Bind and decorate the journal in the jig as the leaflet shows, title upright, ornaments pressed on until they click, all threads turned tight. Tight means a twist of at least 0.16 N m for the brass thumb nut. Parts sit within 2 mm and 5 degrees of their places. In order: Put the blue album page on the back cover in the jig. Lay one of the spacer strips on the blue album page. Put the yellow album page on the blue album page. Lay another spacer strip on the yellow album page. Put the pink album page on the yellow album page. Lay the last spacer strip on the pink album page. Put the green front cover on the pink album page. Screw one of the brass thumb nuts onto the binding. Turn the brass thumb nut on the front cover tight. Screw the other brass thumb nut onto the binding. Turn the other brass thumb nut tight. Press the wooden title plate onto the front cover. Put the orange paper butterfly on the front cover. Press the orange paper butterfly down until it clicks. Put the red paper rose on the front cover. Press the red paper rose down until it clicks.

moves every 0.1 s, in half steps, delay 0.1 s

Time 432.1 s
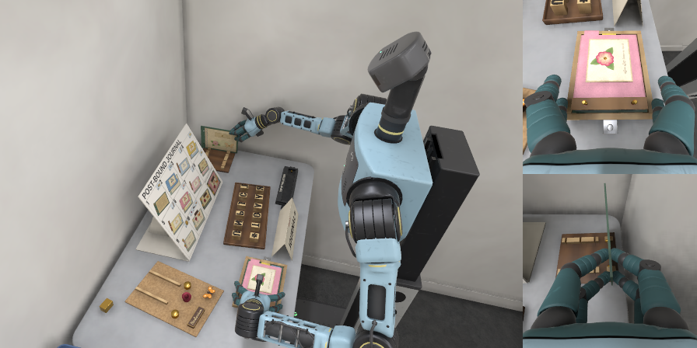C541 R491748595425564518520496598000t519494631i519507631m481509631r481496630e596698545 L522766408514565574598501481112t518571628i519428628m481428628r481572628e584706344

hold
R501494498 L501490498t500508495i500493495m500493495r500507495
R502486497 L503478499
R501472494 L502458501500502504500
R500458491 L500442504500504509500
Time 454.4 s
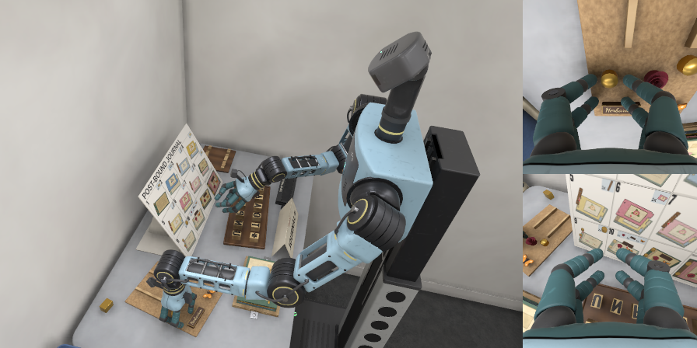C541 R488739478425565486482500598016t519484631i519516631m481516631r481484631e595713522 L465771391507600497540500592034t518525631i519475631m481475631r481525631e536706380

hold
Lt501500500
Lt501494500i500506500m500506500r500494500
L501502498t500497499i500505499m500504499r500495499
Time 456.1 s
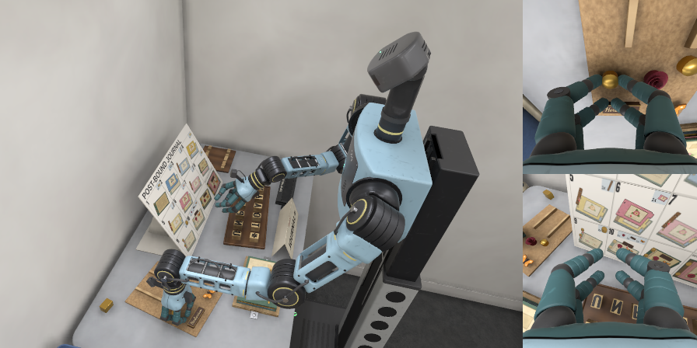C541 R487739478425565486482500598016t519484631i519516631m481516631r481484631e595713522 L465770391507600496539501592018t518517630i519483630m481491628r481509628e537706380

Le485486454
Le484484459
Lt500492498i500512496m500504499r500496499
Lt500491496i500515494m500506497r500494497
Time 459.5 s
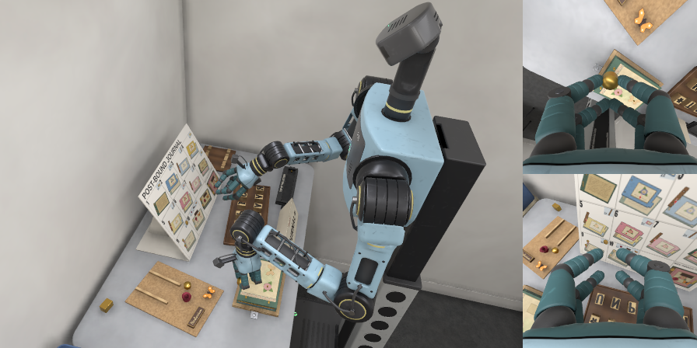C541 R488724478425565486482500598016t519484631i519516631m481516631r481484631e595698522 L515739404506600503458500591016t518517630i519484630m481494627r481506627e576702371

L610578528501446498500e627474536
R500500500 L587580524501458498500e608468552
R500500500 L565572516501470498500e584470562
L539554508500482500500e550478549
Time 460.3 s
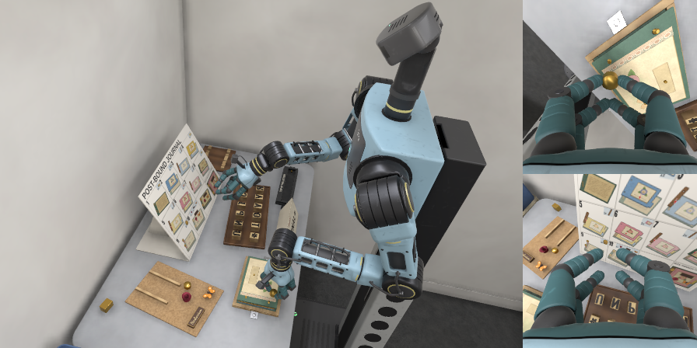C541 R487724478425565486482500598016t519484631i519516631m481516631r481484631e595698522 L536758410505600506428500569016t518517630i519484630m481494627r481506627e606695383

Lt500494499i500509497m500498501r500502501
hold
hold
L499502497
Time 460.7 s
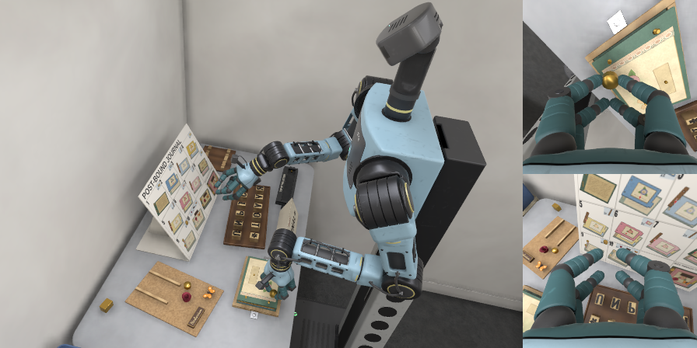C541 R487724478425565486482500598016t519484631i519516631m481516631r481484631e595698522 L536758410506600506428500569017t518517631i519484630m481492628r481508628e605696383

L497506494
L493510489
L488514484
L488516484
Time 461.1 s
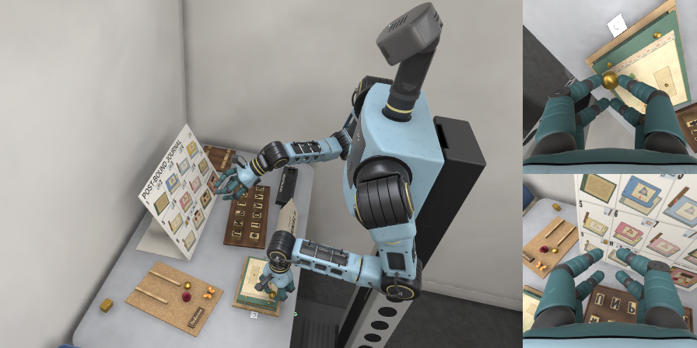C541 R487724478425565486482500598016t519484631i519516631m481516631r481484631e595698522 L535760409506600506428500569017t518517631i519484630m481492628r481508628e605696383

L492518486
L495518493
L500516496
L501510498
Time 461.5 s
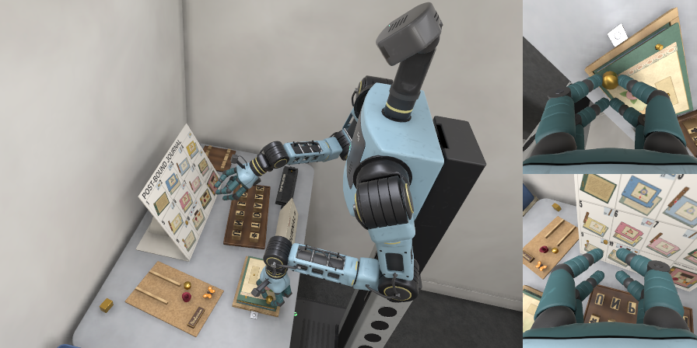C541 R487724478425565486482500598016t519484631i519516631m481516631r481484631e595698522 L533763407506600506428500569017t518517631i519484630m481492628r481508628e603697382

L503506499
Lt500492497i500511496m500502499r500498499
Lt500493498i500510497m500501500r500499500
Li500511496m500502499r500498499
Lt500491497i500514495m500504498r500496498
Lt500490496i500516494m500506497r500494497
L503500499500504500500t500487495i500519492m500509496r500491496
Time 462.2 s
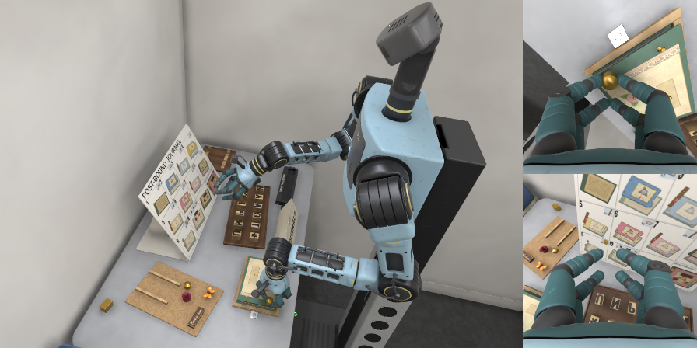C541 R487724478425565486482500598016t519484631i519516631m481516631r481484631e595698522 L533764407505600506428500569017t518517630i519484630m481493627r481507627e603697382

L504500498500520500500t500486494i500521491m500511495r500489495
L505500496500542500500t500485494i500522490m500511494r500489494
L507500492500578500500t500488495i500519492m500508496r500492496e474506437
L507500488500612500500t500493498i500512496m500501500r500499500e462506414
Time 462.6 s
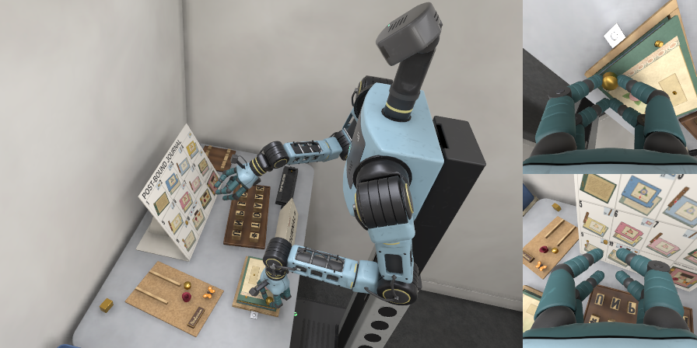C541 R487724478425565486482500598016t519484631i519516631m481516631r481484631e595698522 L534764406506600504439500580015t519516630i519484630m481494627r481506627e602697380

L505500482500634500500t500495499i500510497m500498501r500502501e451504401
L504500481501640498500t500494498i500511496m500499500r500500499e444498401
L499500481501642498500t500492497i500514494m500503498r500497498
L497500482501642498500t500490496i500516493m500506497r500494497
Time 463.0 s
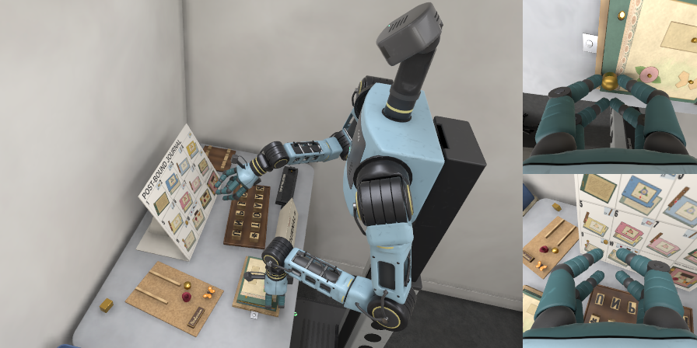C541 R487724478425565486482500598016t519484631i519516631m481516631r481484631e595698522 L534764404507600498513501599016t519516630i519483631m481492628r481507627e595698365

L491500483501642498500t500489496i500519492m500508496r500492496
L489500487500642500500t500487495i500521491m500510495r500491495
L487500490502642501500t500486494i500523489m500511494r500489494
L486500492502642501500
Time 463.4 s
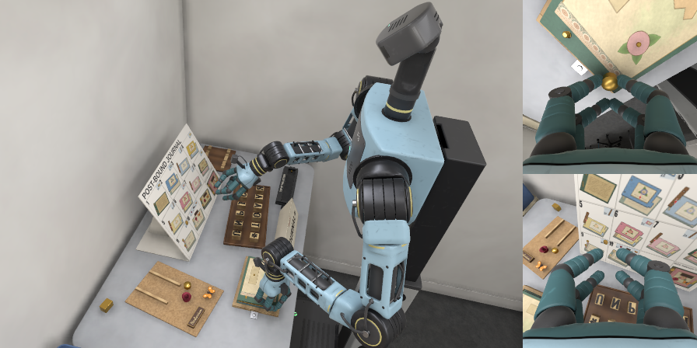C541 R487724478425565486482500598016t519484631i519516631m481516631r481484631e595698522 L533764401504600493584501555015t519516630i519484630m481494627r481506627e583695351

L484500496501642498500
L484498500501644498500
L484498504500644500500
L486498508500642500500
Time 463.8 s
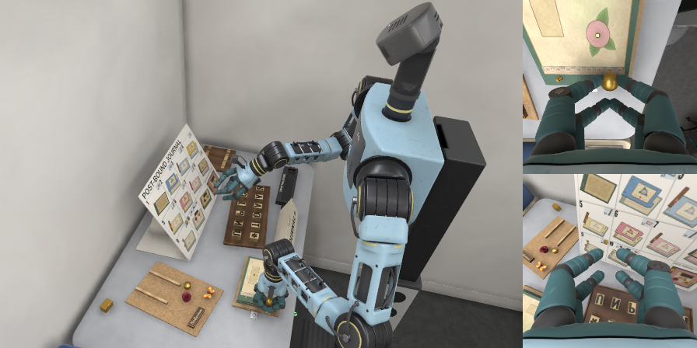C541 R487724478425565486482500598016t519484631i519516631m481516631r481484631e595698522 L530764401498600492596500472015t519515630i519484630m481494627r481506626e572691343

L489498512500642500500
L491498516501642498500
L493498517501644498500
L497498517501642498500
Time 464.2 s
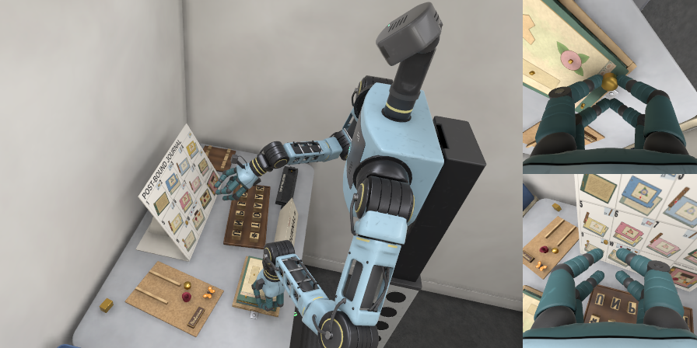C541 R487724478425565486482500598016t519484631i519516631m481516631r481484631e595698522 L527764403493600497542500409015t519515630i519484630m481494627r481506626e562686338

L502498517500642500500
L506498517500642500500
L509498517500644500500
L512498516501644498500
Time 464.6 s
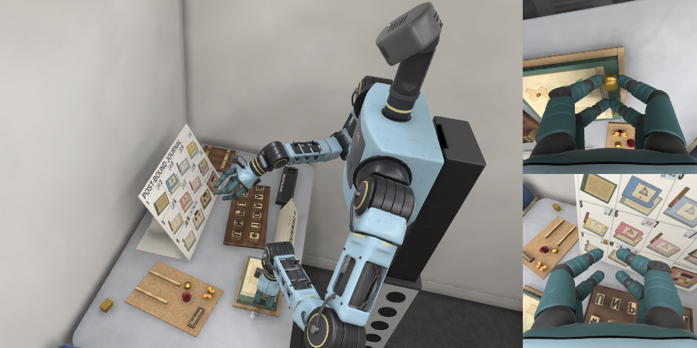C541 R487724478425565486482500598016t519484631i519516631m481516631r481484631e595698522 L527764406493600503459500409015t519515630i519484630m481494627r481506626e554682336

L514498512501644498500
L517498510500642500500
L520498505502642501500
L520498502500636500500
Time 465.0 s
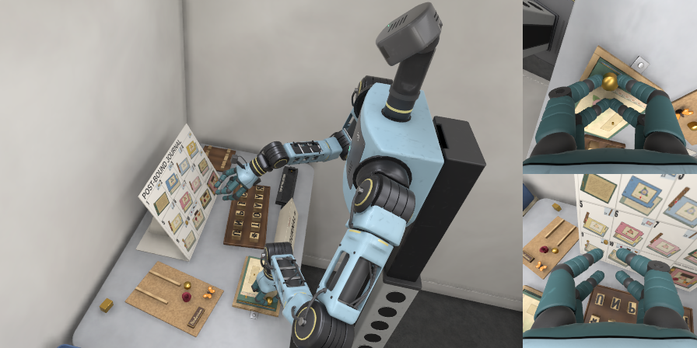C541 R487724477425565486482500598016t519484631i519516631m481516631r481484631e595698522 L530764408498600507404500472015t519515630i519484630m481494627r481506626e548678336

L513498501500596500500
L509498500500550500500
L504498500
Lt499487495i501522490
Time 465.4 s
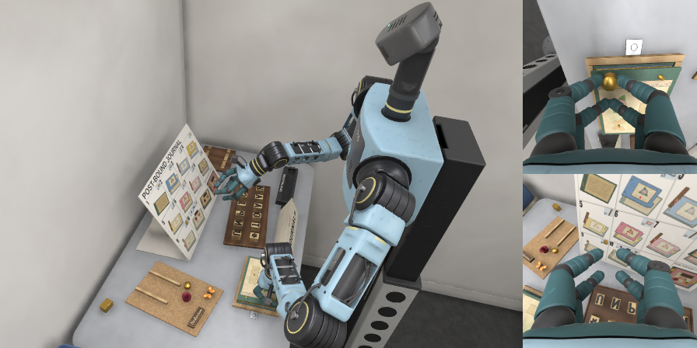C541 R487724478425565486482500598016t519484631i519516631m481516631r481484631e595698522 L532764408502600508403500524015t519515630i519484630m481494627r481506626e544676336

Li501522490
Lt500490496i501517492m500508496r500492496
L502498501500494500500t500497499i500506498m500503499r500497499
L501498503500486500500t501501500i500499500m500499500r500501500
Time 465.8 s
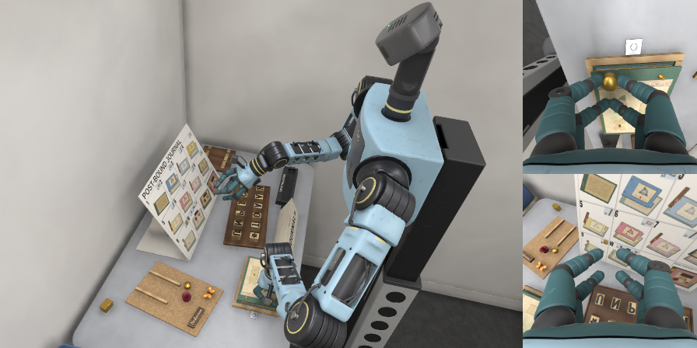C541 R487724478425565486482500598016t519484631i519516631m481516631r481484631e595698522 L532764408502600508403500525015t519516630i519484630m481494627r481506627e544676336

L497498501500466500500t500503500i500497500m500497500r500503500
L495500501498444499500t500503500i500497500m500497500r500503500
L490500501498412499500
L487500499500386500500
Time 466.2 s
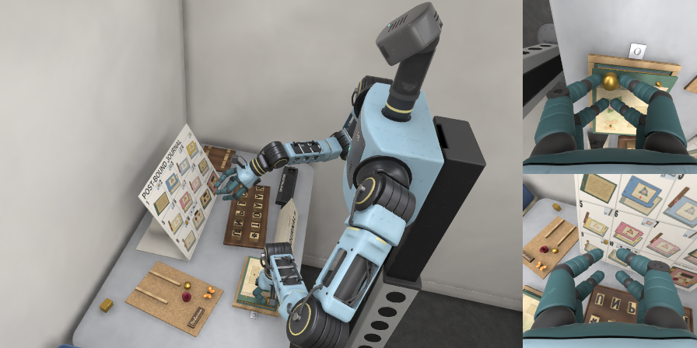C541 R487724478425565486482500598016t519484631i519516631m481516631r481484631e595698522 L531764408501600508400501502022t519519630i519481630m481491627r481509627e545676336

L484498496499368502500t500499500m500495501r500505501
L484498491499362502500t500500501i500499500m500492502r500508502
L486498488499360502500t500501500i500498500m500491503r500509503
L489500487500360500500t500502501m500493503r500507503
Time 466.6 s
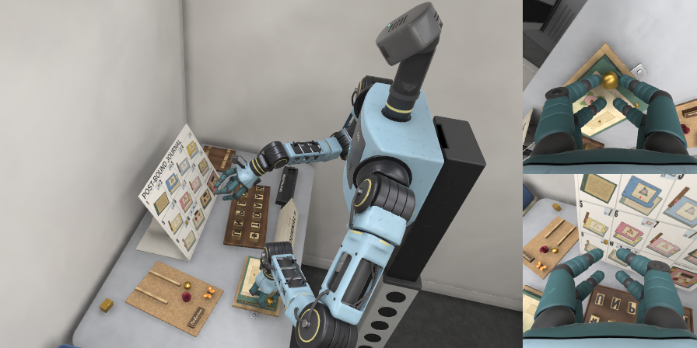C541 R487724478425565486482500598016t519484631i519516631m481516631r481484631e595698522 L528764407495600506427500431023t519519631i519480631m481486628r481514628e550679336

L493500484500360500500m500495502r500505502
L497500482500360500500
L500500479499360502500m500497501r500503501e535518506
L505500480499360502500
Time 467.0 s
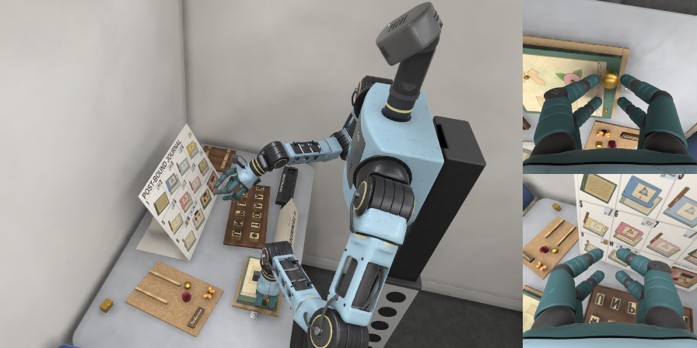C541 R487724478425565486482500598016t519484631i519516631m481516631r481484631e595698522 L526764404493600500503501400026t519521631i519479631m481480631r481519630e556683337

L511498481499360502500
L514498483499360502500
L519498488500360500500
L519500490500360500500
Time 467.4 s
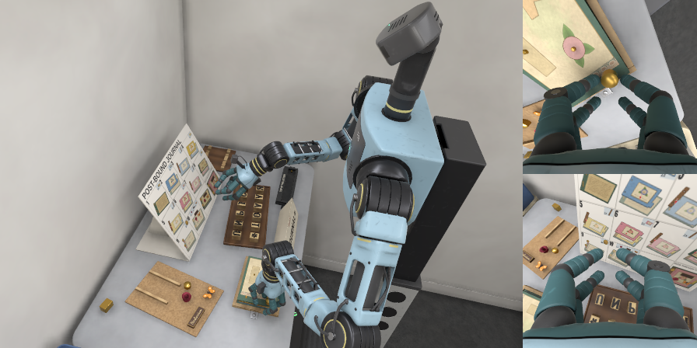C541 R487724478425565486482500598016t519484631i519516631m481516631r481484631e595698522 L528764401495600495577500436026t519521631i519479631m481479631r481521631e563687338

L522500494500360500500
L522500498497362501500
L523500504497362501500
L521500507497362501500
